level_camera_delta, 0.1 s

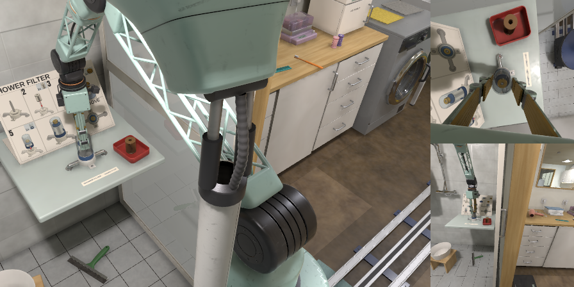R -435 1001 1172, 0 100 0, 39 0 -92, 57. Base. Camera 1116, 5 64 76, 100 -7 0

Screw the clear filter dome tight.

R500500500500518500490
